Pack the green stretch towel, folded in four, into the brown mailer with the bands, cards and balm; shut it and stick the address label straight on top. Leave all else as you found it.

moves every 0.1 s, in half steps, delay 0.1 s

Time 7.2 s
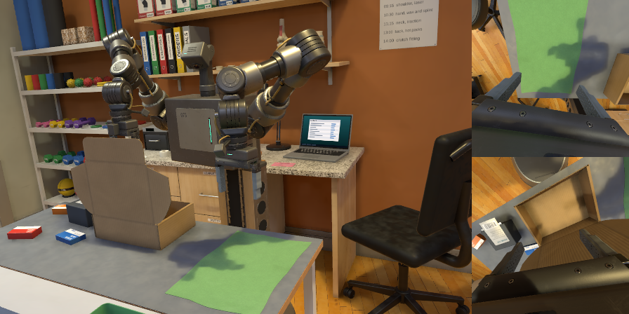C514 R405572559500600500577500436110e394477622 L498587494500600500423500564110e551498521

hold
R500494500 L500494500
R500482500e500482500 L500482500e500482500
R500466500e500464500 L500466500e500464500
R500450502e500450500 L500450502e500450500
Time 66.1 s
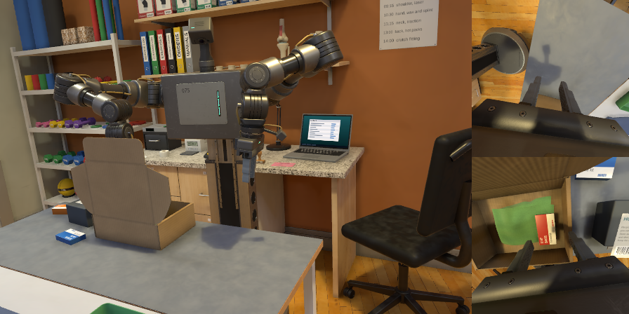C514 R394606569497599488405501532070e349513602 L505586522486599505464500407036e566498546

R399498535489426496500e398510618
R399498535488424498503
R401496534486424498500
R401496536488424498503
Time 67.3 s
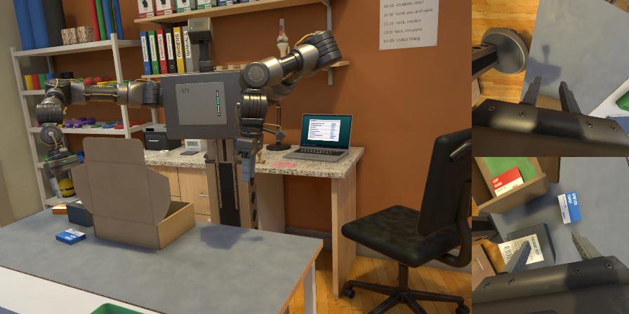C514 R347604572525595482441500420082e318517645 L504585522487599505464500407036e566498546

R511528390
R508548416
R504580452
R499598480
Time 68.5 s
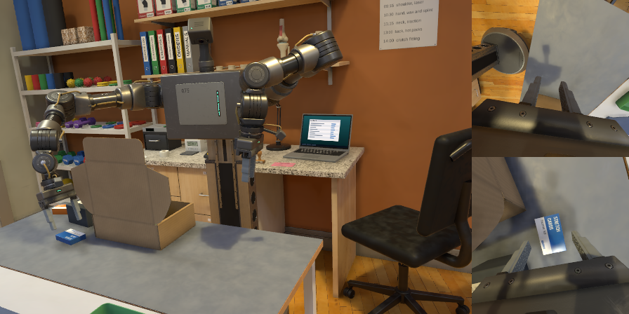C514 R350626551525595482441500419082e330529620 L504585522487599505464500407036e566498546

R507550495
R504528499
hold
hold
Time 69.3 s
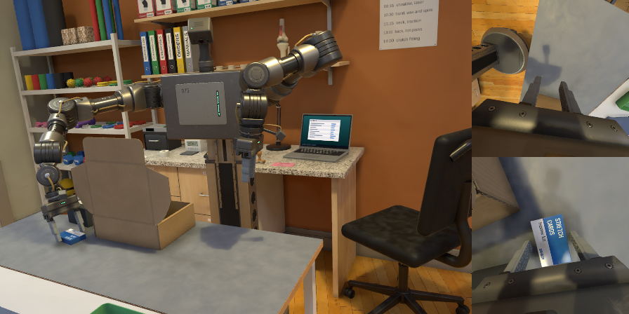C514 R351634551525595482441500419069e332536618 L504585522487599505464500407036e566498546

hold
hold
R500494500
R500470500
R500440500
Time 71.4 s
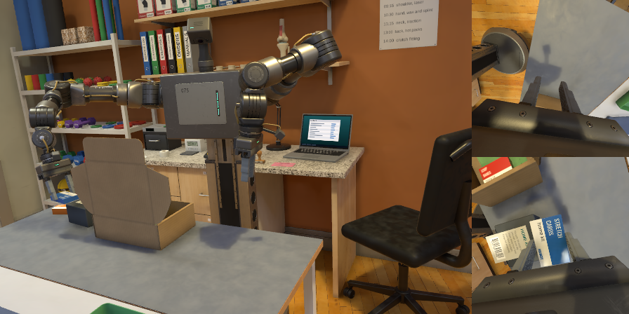C514 R339607578524595481439499420057e318519647 L504585522487599505464500407036e566497546

R582500508502528500500e500500500
R620500472502536500500e513492449
R639500457500540498500
R644498454500540498500
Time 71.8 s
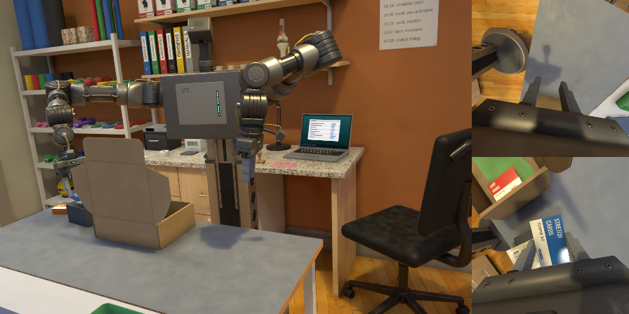C514 R355607579520595477425500433057e317519650 L504585522487599505464500407036e566497546

R642498455500542498500
R640498455500544500500e566490367
R638500453498550500500e585486358
R636498450500556500500e611482351
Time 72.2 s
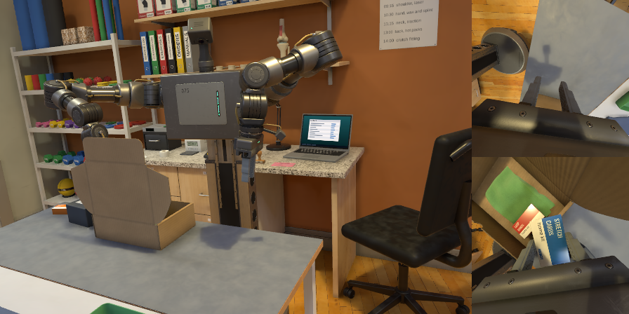C514 R382607571513595472410500457057e326518628 L504585522487599505464500407036e566498546

R631500447500564500500e633482354
R629498445500572500500e654480362
R628496443498576500500e674484376
R625500446500576500500e680488397
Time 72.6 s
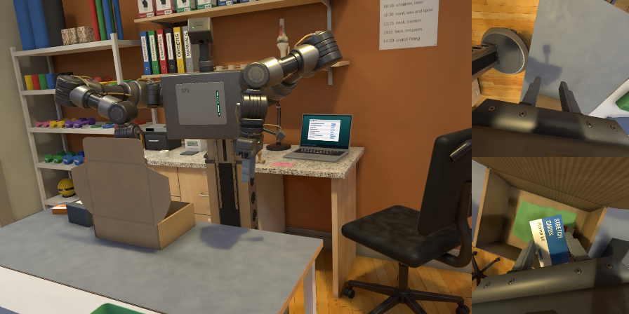C514 R408607560500595469400500499057e351515600 L504585522487599505464500407036e566498546

R620506450500574500500e684482420
R596526462500558500500e652504445
R557560477498534500500e593538467
R522590492498514498500
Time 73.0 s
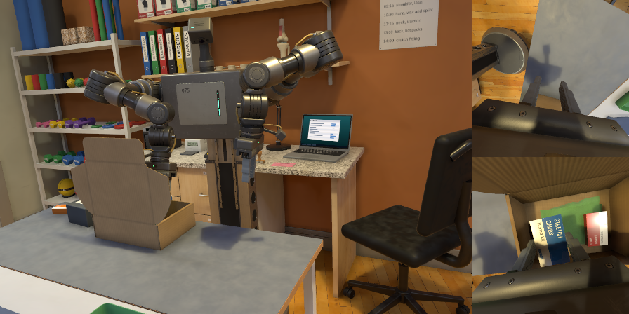C514 R429610552486595473409499542057e385513583 L505586522486599505464500407036e566497546

R500606498
R496594501e503584494 Le500498500
R498568502500500500500e498562498
R502538502500500502510
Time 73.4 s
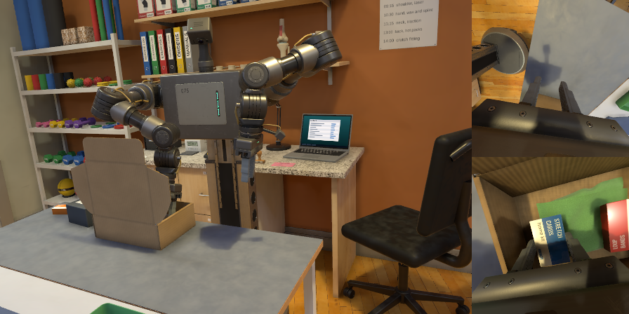C514 R430629551486595473411500545057e390527581 L504585522487599505464500407036e566498546

hold
R500504502500500500500
hold
hold
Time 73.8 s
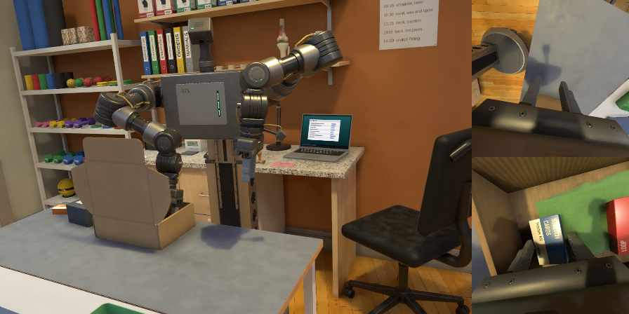C514 R430632551486595472411499545067e391532581 L504585522487599505464500407036e566498546

hold
hold
hold
hold
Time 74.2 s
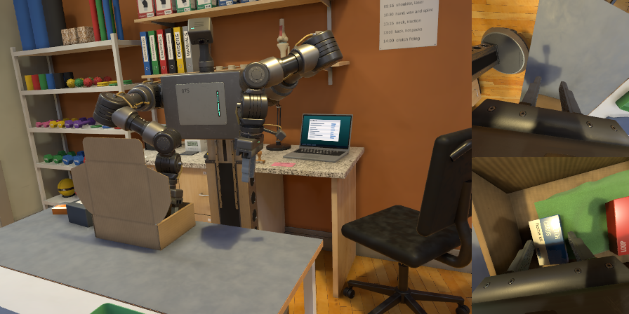C514 R430632551486595473411500545067e391532581 L504585522487599505464500407036e566498546

hold
hold
hold
R498500500
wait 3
R500468502
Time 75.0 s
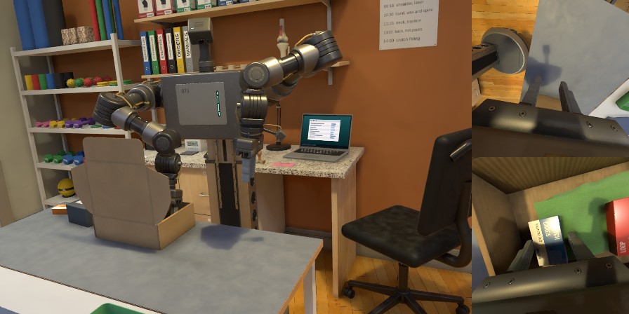C514 R430632551486595473411500545068e390532581 L504585522487599505464500407036e566498546

R500434502
R500412500
R502408500e501414506
R500404500e504400511
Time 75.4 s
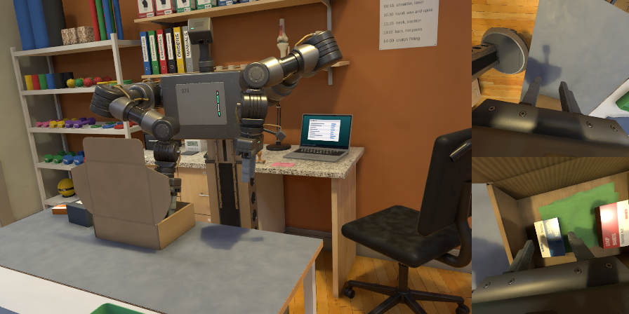C514 R430620551486595472411500545067e389525581 L504585522487599505464500407036e566498546

R500408500e500410514
R500438502e496444511
hold
hold
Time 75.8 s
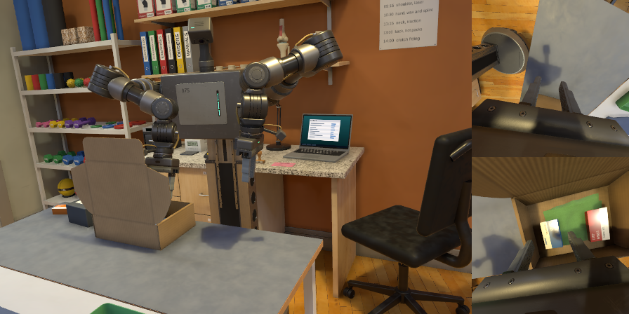C514 R430605551486595472411500545067e389509583 L504585522487599505464500407036e566497546

hold
hold
hold
B499500499
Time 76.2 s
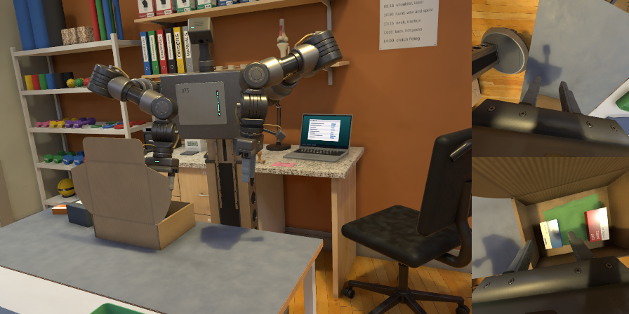C514 R430605551486595473411500545067e389508583 L504586522487599505464500407036e566497546

R500500500 B490500494
B476500484
B462501475
L500492512 B454501469
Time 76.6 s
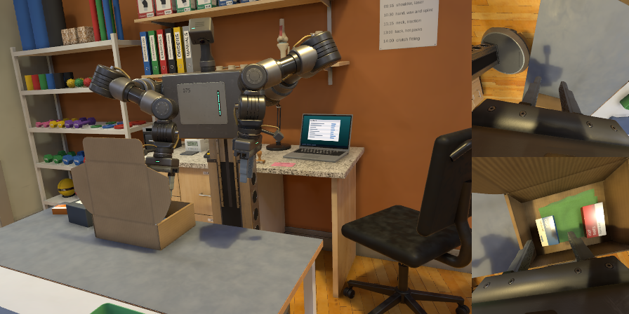C514 R429606557485595474412499548067e389508589 L502586526487599506462500408036e565497548

B455501471
R499496504 B467501479
B483500489
hold
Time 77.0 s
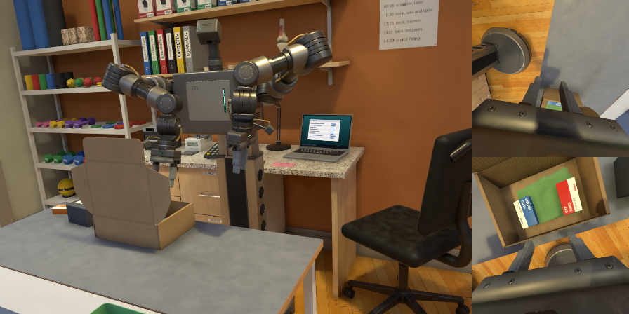C514 R427604579483595473416500554067e390508613 L498584543487599505455499411036e562497558

R498508487 L498508487
hold
hold
hold
